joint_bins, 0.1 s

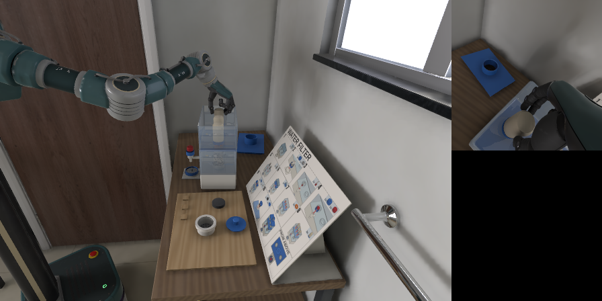R joints 65 37 -55 70 47 -73 49, 710 -242 266, -6 16 -99, 93 -36 -11, 40, tips 13 19 125, 24 74 125, 6 74 125, -10 40 61, -21 39 55. Torso joints 795. Base. Camera 138 -1043 628, 53 70 -49, 80 -60 0

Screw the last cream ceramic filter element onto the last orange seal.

128 128 130 123 140 133 101 81 128 128 128 128 128 128 128 128 128 128 128 128 128 128 128 128 128 128 128
